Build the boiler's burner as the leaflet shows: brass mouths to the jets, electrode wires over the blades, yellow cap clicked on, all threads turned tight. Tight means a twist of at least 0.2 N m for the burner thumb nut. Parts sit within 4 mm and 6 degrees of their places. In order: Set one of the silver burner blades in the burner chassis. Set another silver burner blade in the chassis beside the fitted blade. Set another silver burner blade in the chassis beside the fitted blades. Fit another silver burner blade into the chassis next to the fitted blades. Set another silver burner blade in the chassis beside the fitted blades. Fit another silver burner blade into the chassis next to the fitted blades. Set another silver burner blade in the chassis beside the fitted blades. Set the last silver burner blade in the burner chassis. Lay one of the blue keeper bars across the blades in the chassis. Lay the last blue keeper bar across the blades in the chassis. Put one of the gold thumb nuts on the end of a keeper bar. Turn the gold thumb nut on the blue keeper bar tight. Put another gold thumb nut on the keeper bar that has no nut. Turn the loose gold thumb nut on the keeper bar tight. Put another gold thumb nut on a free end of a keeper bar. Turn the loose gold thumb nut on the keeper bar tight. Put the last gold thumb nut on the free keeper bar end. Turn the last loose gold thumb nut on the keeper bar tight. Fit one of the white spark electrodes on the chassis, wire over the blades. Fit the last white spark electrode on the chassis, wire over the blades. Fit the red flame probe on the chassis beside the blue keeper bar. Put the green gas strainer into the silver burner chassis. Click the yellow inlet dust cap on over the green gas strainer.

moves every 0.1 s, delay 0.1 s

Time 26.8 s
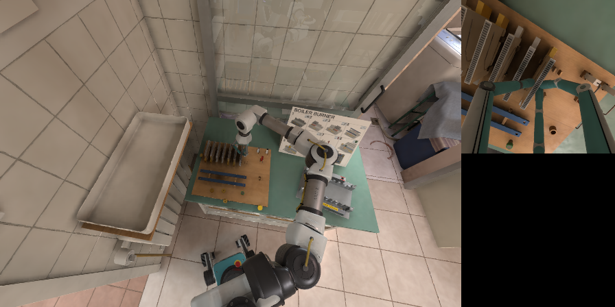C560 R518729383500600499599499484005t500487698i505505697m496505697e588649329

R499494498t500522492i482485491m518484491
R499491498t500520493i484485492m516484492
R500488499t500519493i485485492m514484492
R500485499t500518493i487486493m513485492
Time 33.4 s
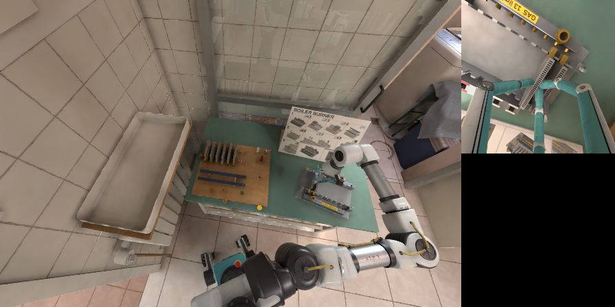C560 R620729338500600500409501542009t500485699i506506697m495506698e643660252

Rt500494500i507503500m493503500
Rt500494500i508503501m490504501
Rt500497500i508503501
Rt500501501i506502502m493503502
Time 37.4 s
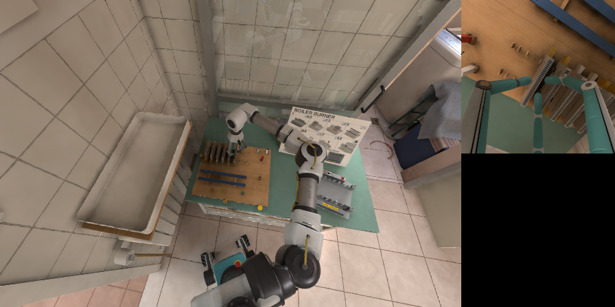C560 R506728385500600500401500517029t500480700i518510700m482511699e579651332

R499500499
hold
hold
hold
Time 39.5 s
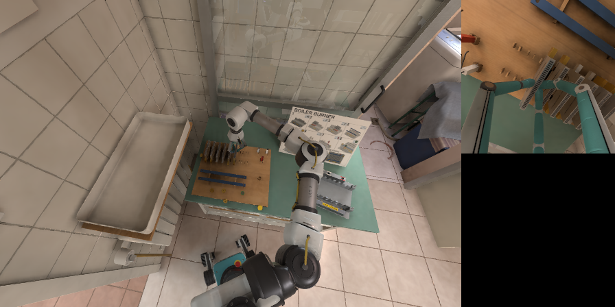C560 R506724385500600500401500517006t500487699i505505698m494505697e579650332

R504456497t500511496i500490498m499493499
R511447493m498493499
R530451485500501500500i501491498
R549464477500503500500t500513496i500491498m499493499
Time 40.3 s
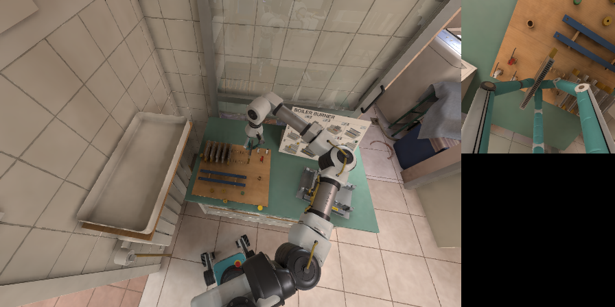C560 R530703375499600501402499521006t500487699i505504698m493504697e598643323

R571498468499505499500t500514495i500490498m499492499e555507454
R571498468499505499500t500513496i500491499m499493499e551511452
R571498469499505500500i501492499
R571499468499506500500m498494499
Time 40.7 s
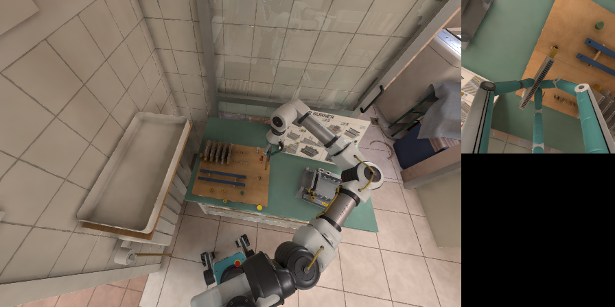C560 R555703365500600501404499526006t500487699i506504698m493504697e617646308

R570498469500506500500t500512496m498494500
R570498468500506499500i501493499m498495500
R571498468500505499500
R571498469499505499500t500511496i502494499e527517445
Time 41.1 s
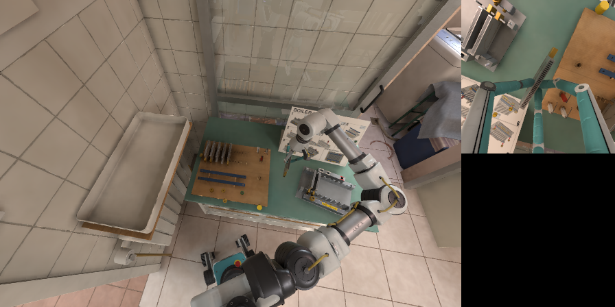C560 R582703354499600501406499534007t500487699i506505698m493505698e634653284

R571499469499505499500m497495500e522518446
R571499469499505499500e518518448
R570500469500505500500t500512496i501493499m498494499
R569503469500504500500t500513496i500491499m500493499
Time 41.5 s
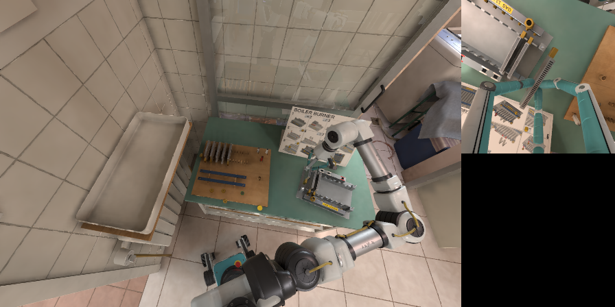C560 R604702344500600500408500539007t500487699i506505698m493505698e640657269

R561516472500503500500t500514495e509493450
R549529477499502499500i500490498e507486455
R531535485i500491498
R514532492t500513496i501492499m499493499
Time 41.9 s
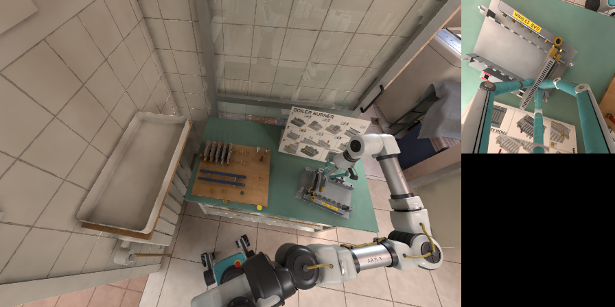C560 R624710336499600500409499542007t500487699i506505698m493505698e643657252

R503521498t500511497i494495497m505496498
R499510499m505497498
Rt500510497i495495497m504497498
Rt500508497i497494498m502496498
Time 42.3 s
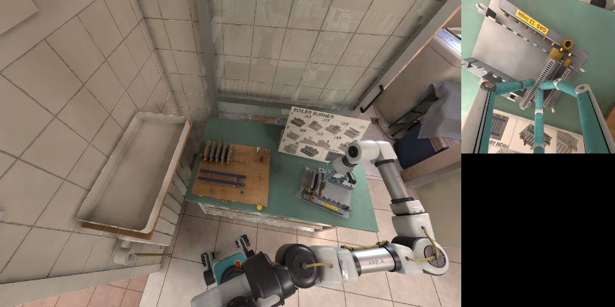C560 R626717335500600500409500542006t500488699i505506698m494506698e643656248

Rt500507498i499494499m500496499
hold
Rt500508498i497493498m502495499
hold
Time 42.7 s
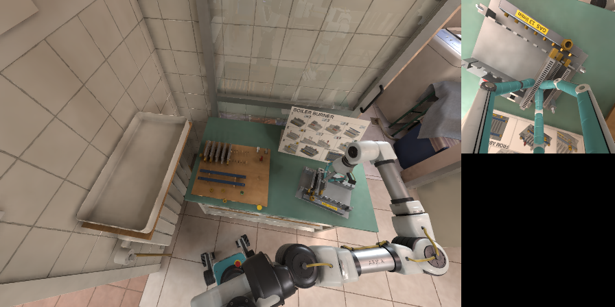C560 R626718335500600500409500542007t500487700i505506698m493506697e644656248

R499498500i498494498m501496499
Ri499495499m500497500
Rt500507498i500496499m499497500
Rt500506498i501496500m498498500
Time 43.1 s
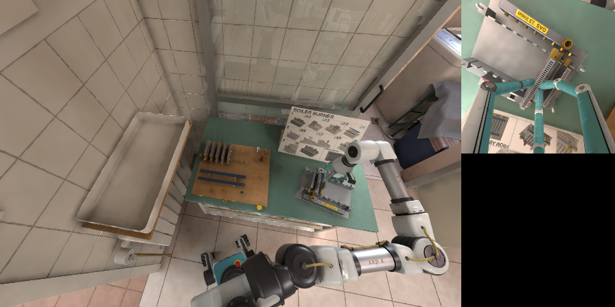C560 R626717335500600500409500542007t500487700i505506698m493506698e644656248

Rt500505498i502496500m497498500
Ri502497500
R499500498500500499500
R498504498500500497500t500508497i498494498m502495498
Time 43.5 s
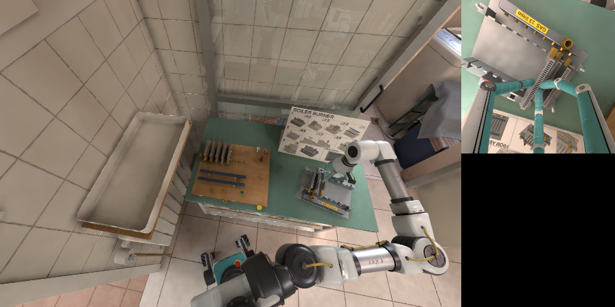C560 R626717335500600500409500542009t500487699i506506698m492507698e643656248

R498509498500500496500t500510497i495492497m506493498
R498511498499499496500t500511496i494491496m507493497
R499512499t500512496i492490496m508492497
R499511499i494491497m506493497
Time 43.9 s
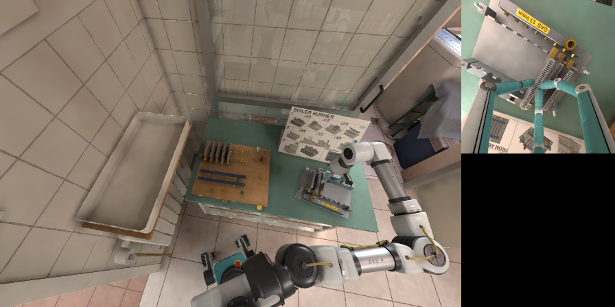C560 R626721335504600499409504542007t500487699i505505697m493506697e644656249

R499512499t500511496i493494497m506495497
R499511498t500510497i495494498m504496498
R499512498i496494498m503496498
R499511498t500509497
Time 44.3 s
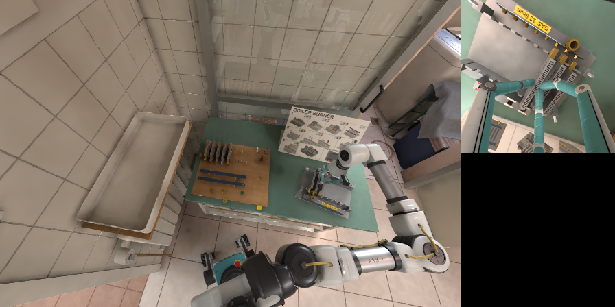C560 R626726335504600498409505541007t500488699i505506698m494506697e643655249

R500509499t500508498
R500505499i497494498m502496499e500504500
hold
Ri498495498
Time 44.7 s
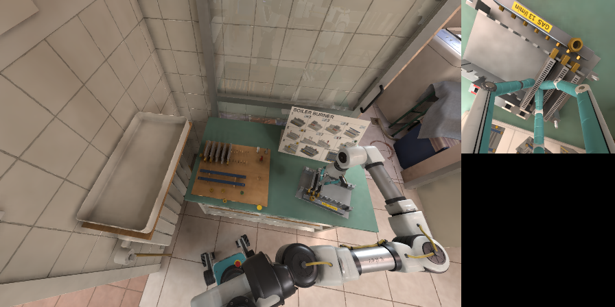C560 R626729335504600499409504541007t500487700i505506698m493506697e644655249

Rt500507498i499495499m500497500
Rt500506498i500496499m499497500
Rt500503499i500498500m500499500
R499498499t500501500i499500500m501500500
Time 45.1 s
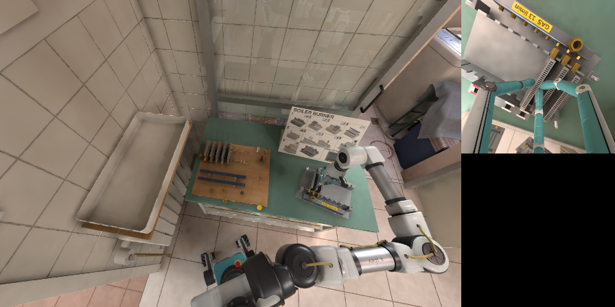C560 R626729335504600499409504541008t500487700i505506698m493506698e644656248

Rt500499500i501500500m499500500
Rt500498500i501500500m498500500
Rt500498500i502501500m497501500
Rt500498500i503501500
Rt500494500i509503501m493503501
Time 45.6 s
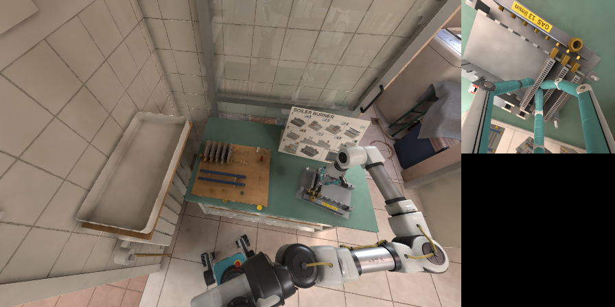C560 R626729335504600499409504541012t500485700i507508698m491508698e644656248

Ri509502501m492503501
Ri507502501
Ri505501501m495502501
R498492499i504501501m496502501
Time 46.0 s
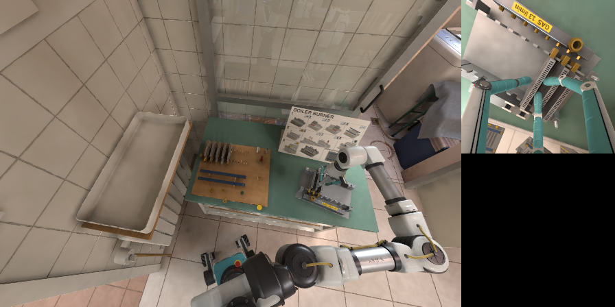C560 R626729335504600499409504542026t500479700i515509699m484509699e644656248

R497481500m496503501
R487470504t500501500i501501500
R471464510500499500500m499501501
R451468518500498500500i499500500m502499500
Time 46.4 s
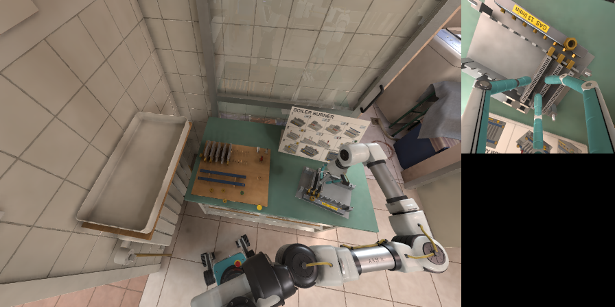C560 R624722336504600499409504542031t500479700i519510700m480512700e643656249

R436479524500497500500
R428490528500497501500
R425496529500496501500
R424498529500496501500
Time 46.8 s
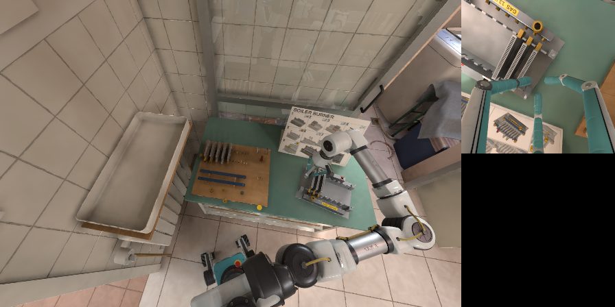C560 R603716344504600499408504539029t500480700i518510700m482511700e641654264

R423498529500495501500
R423499529501495501500
R423499529501495501500
R424499529501495501500e463498559
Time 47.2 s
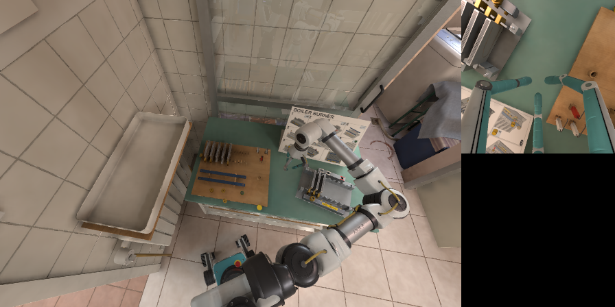C560 R577716355503600499406504533029t500480700i518510700m482511700e633654285

R424498528500494502500e458496557
R424498529501494502500e453495555
R424498528501495502500
R424499528501495501500
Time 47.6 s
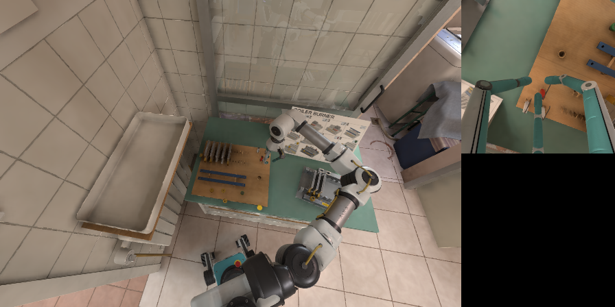C560 R551716365502600499404502527029t500480700i518510700m482511700e619653306

R424499529501495501500
R424499529501495501500
R424499529501496501500
R426500528501496501500
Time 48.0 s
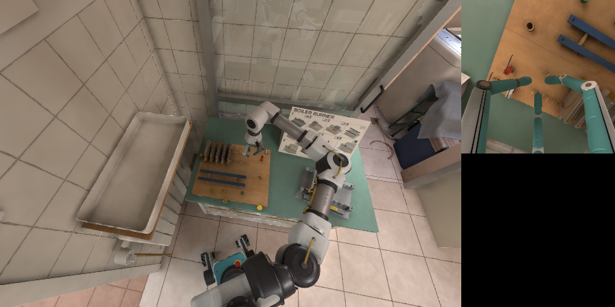C560 R525716376501600499402501521029t500480700i518510700m482511700e599653323

R428503527501496501500e435498527
R439508522
R455514516501498501500
R474514509
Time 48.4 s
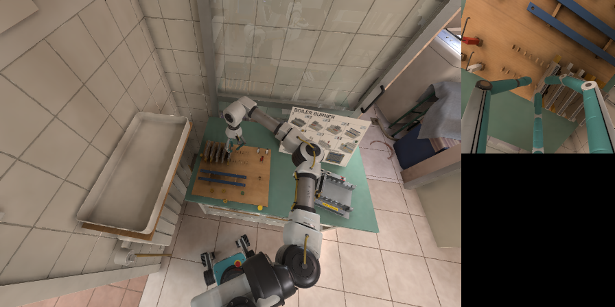C560 R502718384501600499401501517028t500480700i518510700m482511700e577652333

R489510503
hold
R499500499
hold
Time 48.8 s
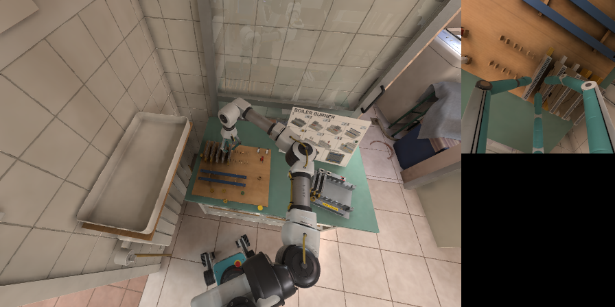C560 R498721386500600499401500517028t500480700i518510700m482511700e571653335

hold
R500503499
R500508499501500500500
R500513499
R500514499
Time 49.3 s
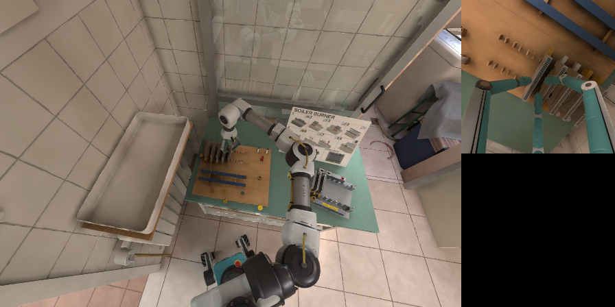C560 R498723387500600500401500517028t500480700i518510700m482511700e571654335

R499514498
R499513498
R499509498
hold
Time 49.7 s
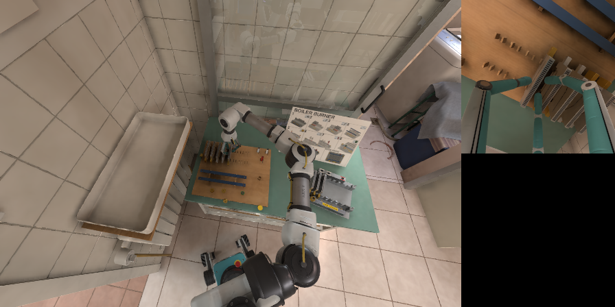C560 R498729386500600500401500517028t500480700i518510700m482511700e571656335

hold
hold
Rt500504500i497498500m503498500
Rt500506500i495497500m505497500
Rt500506500
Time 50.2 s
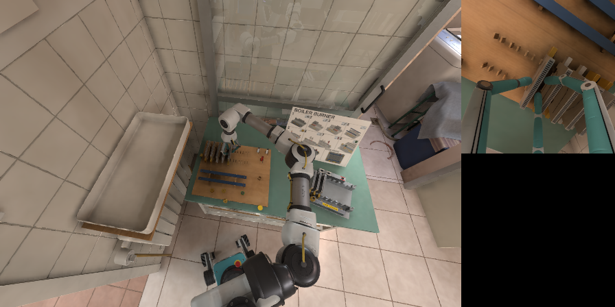C560 R498729386500600500401500517025t500482700i516509700m483510700e571657335

Rt500505500i495497500m505497500
Rt500504499i496498499m504498499
Rt500511496i487493495m512493495
R500498499t500517493i481488491m519489491
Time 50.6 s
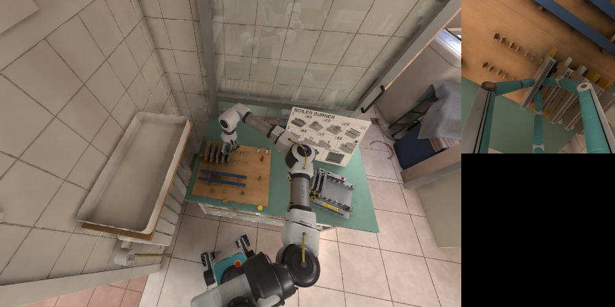C560 R498729386500600500401500517014t500487700i511507700m489507699e571657335

R500496499t500514495i487490494m513490494
R500494499t500511496i496491497m504492498
R499491499t500510497i497491498m501492499
R499488498t500509497i499492498m500492499
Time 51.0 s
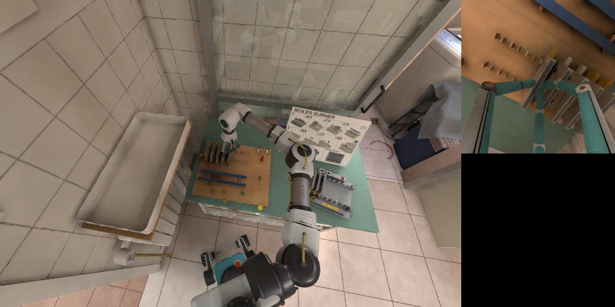C560 R498729386500600500401500517006t500488699i505506697m494506697e571657335

R499485498i500492499m500493499
R499481498t500509497i501493499m499494499
R500476499t500508497i502493499m498494500
R500469499m497494500
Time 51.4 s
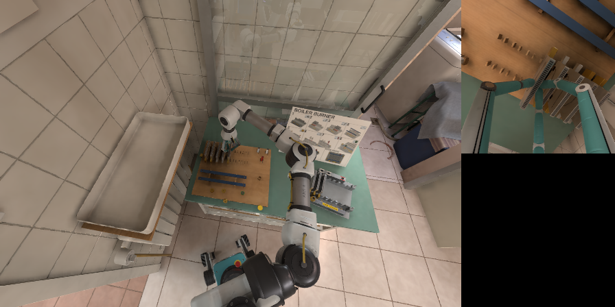C560 R498724386500600500401500517007t500487699i506505698m494506697e571655335

R504456497i502494499
R512446493t500511496i501493499m498494499
R531451485500501499500i493495497m507495497
R551464478500502499500t500512496i492494496m508495496
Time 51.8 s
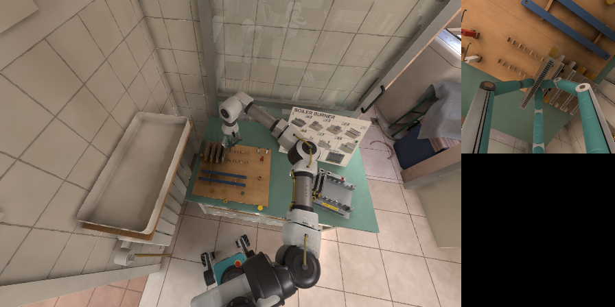C560 R500709385500600501401499517007t500487699i506505697m494505697e572649334

R566481472500503499500t500513496i491493496m508493496
R572491470500504500500i491492496
R573496469499504500500m507492496
R572498469499504500500m508493496
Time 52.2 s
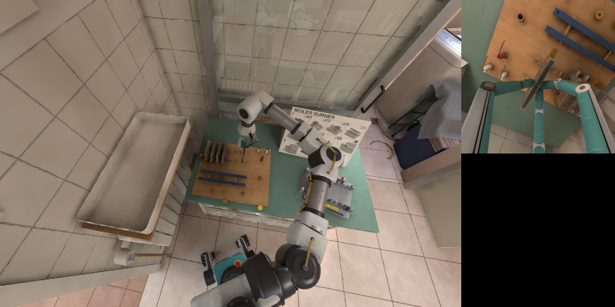C560 R522703377500600501402500520006t500488699i505506697m495506697e591647327

R572499469499505500500i492493496m507493497
R571499469499505500500
R572498469499505500500t500511496i493493497m506494497
R572498469499505499500i494493497
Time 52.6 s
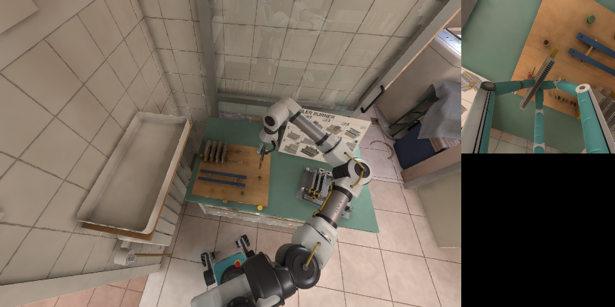C560 R550703365499600501404499526006t500488699i505506697m495506697e617650309

R572498469499505499500t500510497m506494497
R571498469499505499500
R571498469500505500500
R572498469500505500500
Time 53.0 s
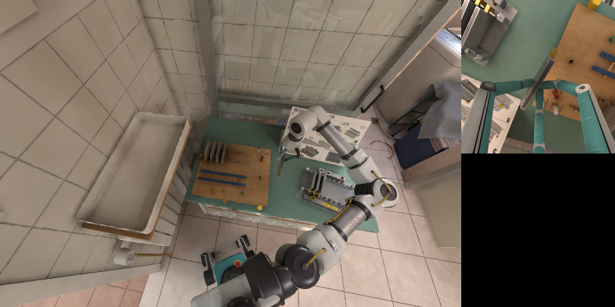C560 R575703355500600500405499532006t500488699i505506697m495506697e631652289

R572498469500505500500i495494498m504494498
R572498469499505499500t500509497m504495498e524508443
R572498469499504499500e519510445
R572499469499504499500i496494497e515512447
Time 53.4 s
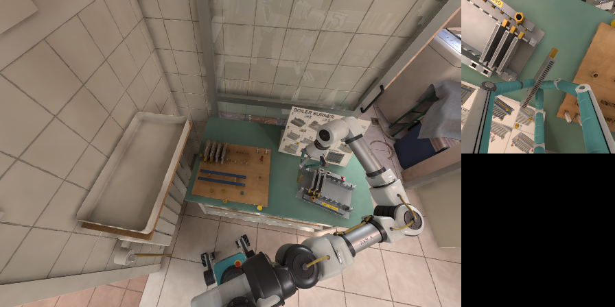C560 R597703346499600500407499537006t500488699i505506698m495506697e638654274

R572501469500504500500m503495498e512503446
R570505470500504500500t500508497i496495498e509492447
R562516473500503499500t500509497m504495498e506488452
R550527478t500510496i494494497m505494497
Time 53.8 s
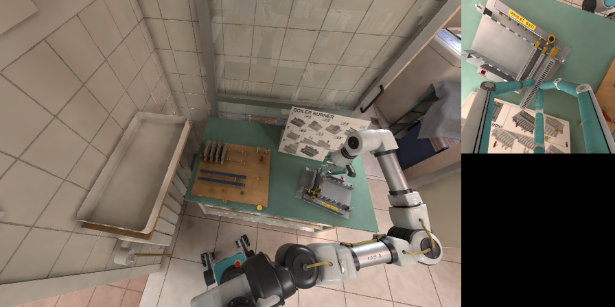C560 R624705335499600500409499542007t500488699i505506697m494506697e643654250

R531534486500501499500t500511496i493493496m506493497
R515533493
R504522497t500512496i492492496m508492496
Rt500513496i491491496m509492496
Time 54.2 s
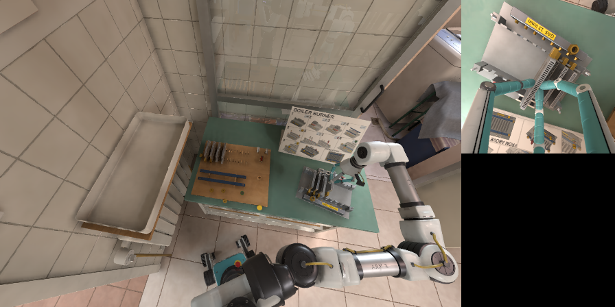C560 R632715332499600500409500542006t500488699i505506697m495506697e644653244

hold
hold
hold
R499503499500500499500t500511496i493492496m506493497
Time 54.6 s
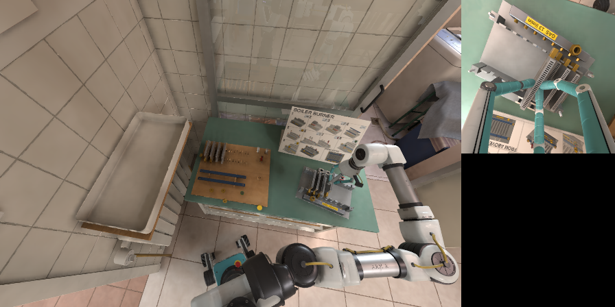C560 R632717332500600500409500542006t500488699i505506697m495506697e644653243

R499507499499500497500t500510496m506494497
R499511499t500510497i494493497m505494498
R499512500499500497500
R499512499499500499500t500512496i493492496m507493497
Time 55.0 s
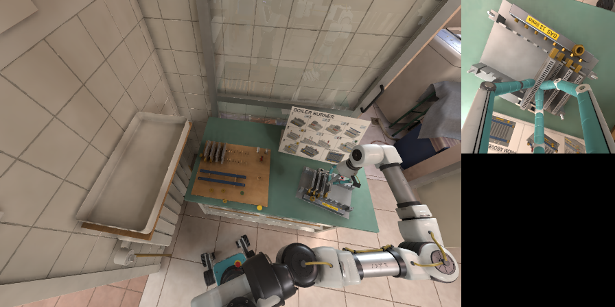C560 R632720332502600499409503542006t500488699i505506697m495506697e644652244

R499512499e500504504
R499512499t500510496i494493497m506494497
R499512498
R499512498t500510497i495494498m505494498
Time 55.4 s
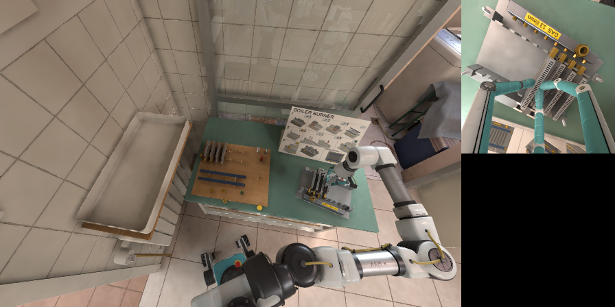C560 R632725332503600498409503542006t500488699i505506697m495506697e644653245

R499511498t500511497i494493497m506494497
R500507499t500512496i492492496m507493496
Rt500511496i493492496
Rt500510497i494493497m505494498
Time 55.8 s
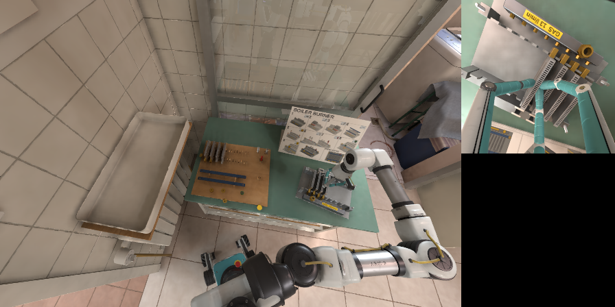C560 R632729332503600498409503542006t500488699i505506697m495506697e644653245

Ri495494497
hold
Rt500507498i496495498m504496498
Rt500502499i499498499m501498499
Rt500499500i501500500m499500500
Rt500499500i501501500m499501500
Rt500499500i502501500m498501500
Rt500498500i502501500m497501500
Rt500494500i507503501m493503501
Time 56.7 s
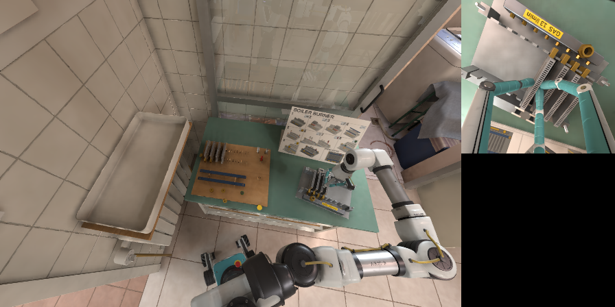C560 R632729332503600498409503542010t500486699i506507697m494507697e644653245

Ri508503501m492503501
Ri508502502m493502502
Ri506502502m494502502
R498497499i505502502m495502502
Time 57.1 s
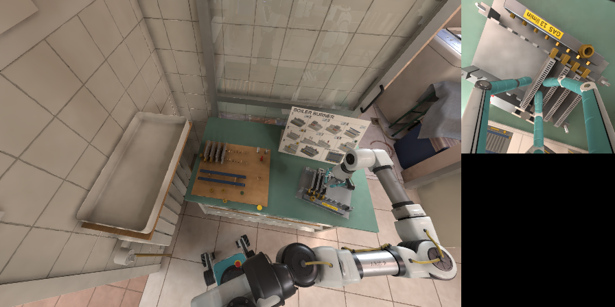C560 R632729332503600498409503542023t500480699i514509698m486509698e644653245

R498488499i505502501m496502501
R495477500500499500500m496502501
R484467505500493500500i502502500m498502500
R471464510500486500500i499500500m501500500e499501519
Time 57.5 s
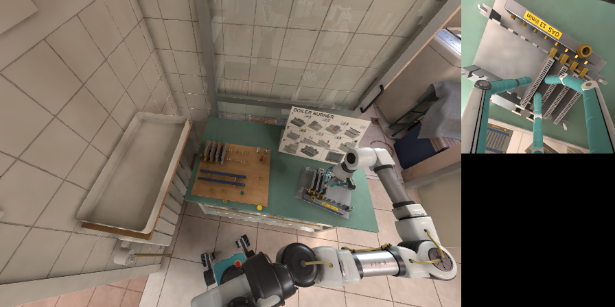C560 R632725332503600498409503542031t500480699i520511700m480511700e644653245

R455471516500478500500e497503532
R445482520499473500500i498499500
R441492522499469501500
R440496522499466501500
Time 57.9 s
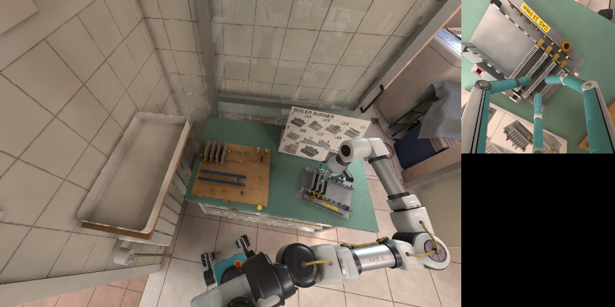C560 R619716337503600499402503522029t500480699i519510700m482510700e643653253

R442498521499464501500
R443498520499462501500
R444499520499461501500
R445499520499460502500
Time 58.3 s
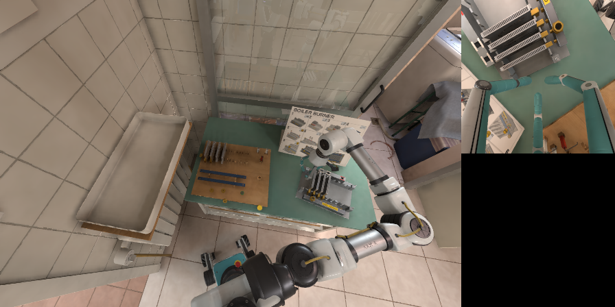C560 R600715345503600498402503480029t500480699i518510700m482510700e640653268

R446499520500459502500
R446499520500459502500
R447499519500458501500
R448498518500458501500e476500542
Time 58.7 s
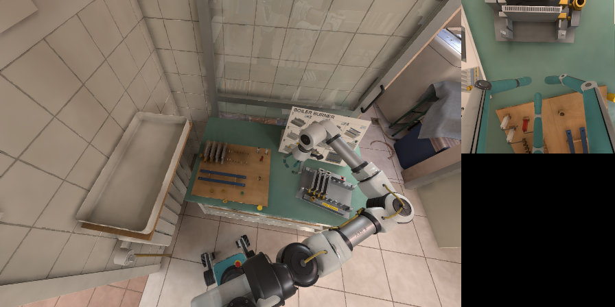C560 R581715352502600499423501436029t500480699i518510700m482510700e634654284

R448498519500458501500
R448498519500457501500
R448499518500457501500
R448499518500457501500
